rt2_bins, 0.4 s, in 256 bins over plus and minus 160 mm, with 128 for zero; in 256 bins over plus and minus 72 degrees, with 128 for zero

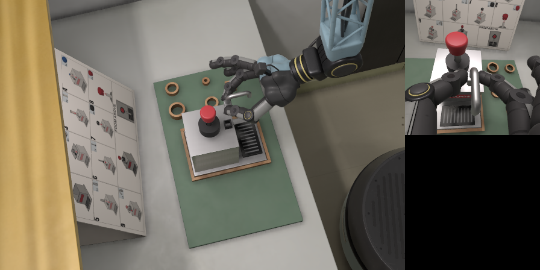R 718 -32 199, 82 15 -55, 21 -98 6, 10, tips 0 -18 174, 30 94 176, 0 15 176, -30 94 176. Camera 670 555 1307, 9 -41 -91, -100 -6 -7

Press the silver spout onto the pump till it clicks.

0 127 146 119 128 128 128 255 128 128 128 128 128 128 128 128 128 128 128 128
